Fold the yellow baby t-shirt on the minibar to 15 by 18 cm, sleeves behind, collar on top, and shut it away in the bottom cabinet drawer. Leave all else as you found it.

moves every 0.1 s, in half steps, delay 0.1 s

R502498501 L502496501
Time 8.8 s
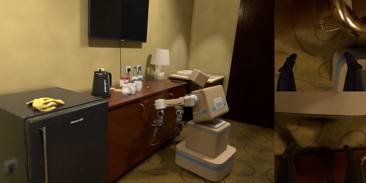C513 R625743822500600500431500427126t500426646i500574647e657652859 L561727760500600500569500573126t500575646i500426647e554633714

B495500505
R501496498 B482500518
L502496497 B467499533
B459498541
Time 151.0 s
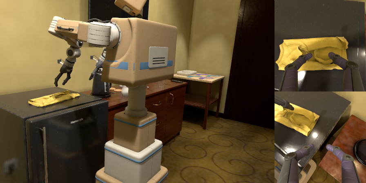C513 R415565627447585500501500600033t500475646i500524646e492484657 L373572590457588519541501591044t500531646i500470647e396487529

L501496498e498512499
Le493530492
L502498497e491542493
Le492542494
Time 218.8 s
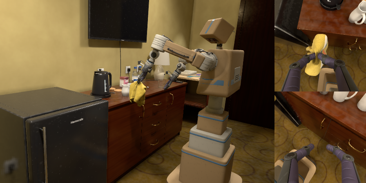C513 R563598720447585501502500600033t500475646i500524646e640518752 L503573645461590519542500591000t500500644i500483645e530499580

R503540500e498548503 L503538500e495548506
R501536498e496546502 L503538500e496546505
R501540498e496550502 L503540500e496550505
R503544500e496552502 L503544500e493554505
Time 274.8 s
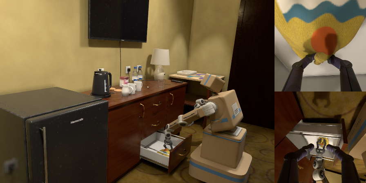C513 R650719824449582474570522432033t500475646i500525647e735662864 L595779778517595526419499558011t500516646i500489646e613673727

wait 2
Li500499500
Lt500505501i500494501
L504494495t500513501i500485501
Lt500518500i500479500
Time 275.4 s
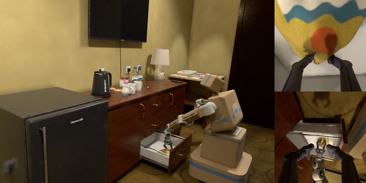C513 R650719825449582474570522432033t500475646i500525647e735662864 L595779778517595526419499558013t500517646i500487646e612673727

hold
hold
hold
Li500498500
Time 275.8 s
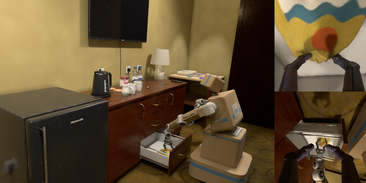C513 R650719825449582474570522432033t500475646i500525647e735662864 L595778778517595526419499558050t500534646i500468647e611673727

hold
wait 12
L501494498t500512500i500488500
Lt500516500i500484500
L501496498t500513500
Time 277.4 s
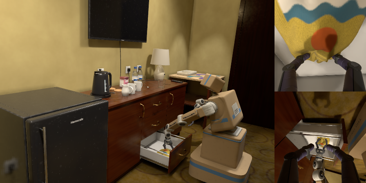C513 R650719824449582474570522432033t500475646i500525647e735662864 L595778778517595526419499558063t500541646i500461647e611673727

L500496500
L500494500
hold
L500494497
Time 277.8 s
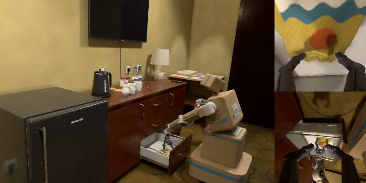C513 R650719825449582474570522432033t500475646i500525647e735662864 L594778778517595526419499558082t500550646i500451647e613674728

L498494499
hold
hold
hold
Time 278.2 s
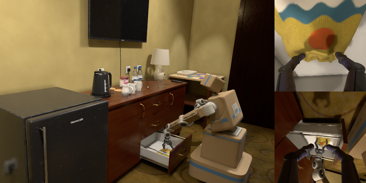C513 R650719824449582474570522432033t500475646i500525647e735662864 L594778779517595526419499558083t500550646i500451647e615674728

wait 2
L500484497e495494503
L501470493e474482494
L503456490500506503500e442472470
L503440490499514507500
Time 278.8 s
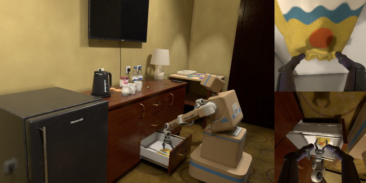C513 R650719825449582474570522432033t500475646i500525647e735662864 L593775778516595526419498558083t500550646i500451647e612673728

L501432486497522510500
L503432477497526513500
L504440473497528513500
L504450473497530513500
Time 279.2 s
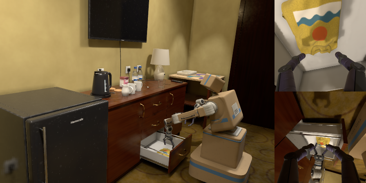C513 R650719824449582474570522432033t500475646i500525647e735662864 L593762775511597522430492571083t500550646i500451647e597665716

L504462475497530513500
L503466474496530515500
L503470474496530515500
L504472473496532518500
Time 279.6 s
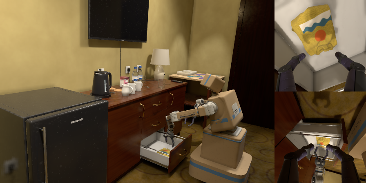C513 R650719824449582474570522432033t500475646i500525647e735662864 L594755769505598518448487584083t500550646i500451647e591659710

L506474474498532516500
L506476474496530515500
L504476473495530516500
L504478473496532518500
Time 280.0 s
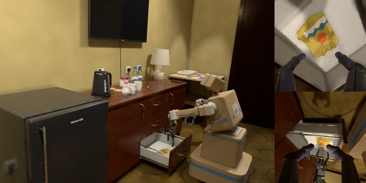C513 R650719824449582474570522432033t500475646i500525647e735662864 L594750764497599516471484594083t500550646i500451647e588654707

L504478473498530516500
L504478473498530516500
L505478471498530516500
L504476470496532518500
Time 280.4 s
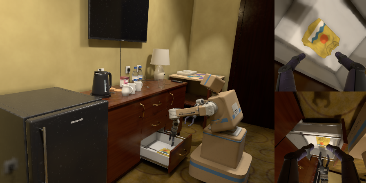C513 R650719824449582474570522432033t500475646i500525647e735662864 L595745758488598516495484599083t500550646i500451647e586650704

L505474471495530516500
L506472469495530516500
L505474468498530516500
L505474468498532516500
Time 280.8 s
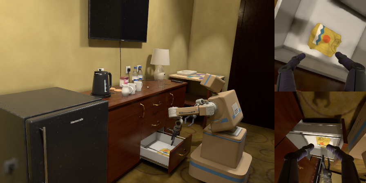C513 R650719824449582474570522432033t500475646i500525647e735662864 L596740752480596517519487597083t500550646i500451647e584646701

L506474467496532518500
L506472467496530518500
L505472468496530518500e495476496
L506472467496530518500e494474498
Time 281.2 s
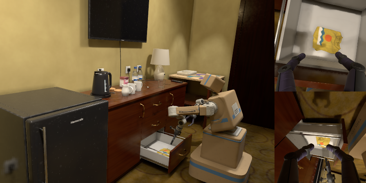C513 R650719824449582474570522432033t500475646i500525647e735662864 L597735745472594520542493590083t500550646i500451647e583643698

L505476471497526513500e496482492
L505482478497518510500
L503488487498510506500
hold
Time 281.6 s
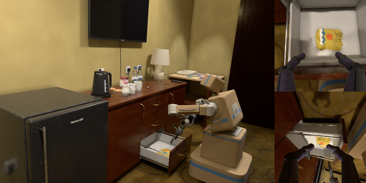C513 R650719824449582474570522432033t500475646i500525647e735662864 L597730739467591524558499582083t500550646i500451647e582639697

hold
L503498500500500500500
hold
L500498500500498500500
L498500503500492497500
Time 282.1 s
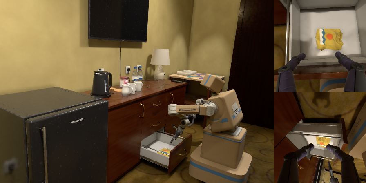C513 R650719824449582474570522432033t500475646i500525647e735662864 L597730739467591524558500581083t500550646i500451647e582639697

L495504509501484493500
L493508515503476490500
L489510517503468487500
L489512517503466487500
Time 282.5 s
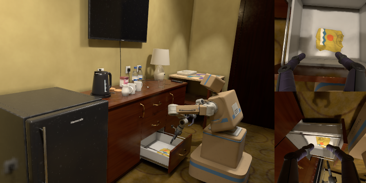C513 R650719824449582474570522432033t500475646i500525647e735662864 L596732741469593521546496588083t500550646i500451647e582639698

L488514518503466487500
L489514517503468487500
L488514518503466487500
L489516517503466487500
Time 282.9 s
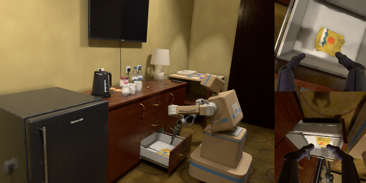C513 R650719824449582474570522432033t500475646i500525647e735662864 L593736745474595515522491597083t500550646i500451647e582641699

L489518517503468487500
L488518516503468487500
L488520516503466487500
L488520516503466487500
